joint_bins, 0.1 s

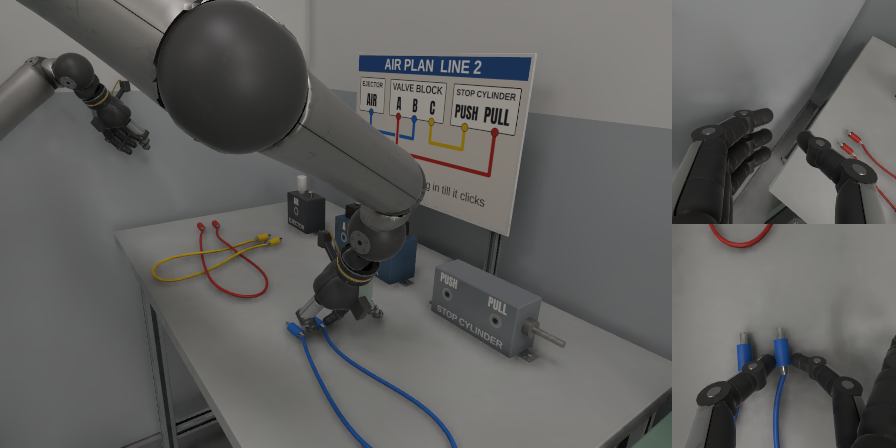R joints -5 66 -19 86 -56 9 107, 400 -417 18, 19 50 -85, 92 -40 -3, 14, tips 0 -17 145, 23 102 129, 0 15 147, -23 102 130. L joints 11 5 13 118 -77 -85 165, 578 274 213, 63 11 -77, 16 -99 -1, 24, tips 0 22 145, 23 -20 147, 0 -20 147, -23 -20 147. Torso joints 911. Base. Camera -153 -786 431, 80 50 -34, 53 -85 2

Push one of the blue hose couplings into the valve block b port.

128 128 128 128 128 128 128 0 128 129 128 128 128 128 128 127 128 128 128 128 128 128 128 128 128 128 128 50 128 128 128 128 128 128 128 128 128 128 128 128 128 128 128 128
